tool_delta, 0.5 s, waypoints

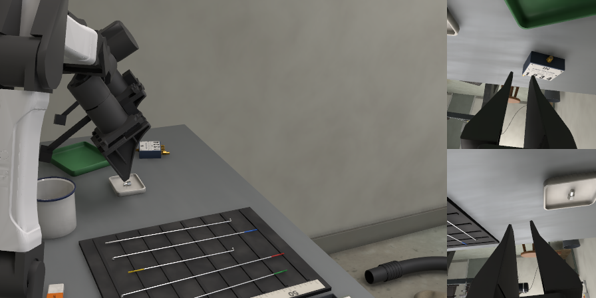R -169 476 958, 50 85 17, -42 7 90, 21. L -194 478 1155, 55 83 10, -21 2 98, 20. Camera 536, 2 40 92, 100 -5 0

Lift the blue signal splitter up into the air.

R508556502498490496500 L497556497507496509542
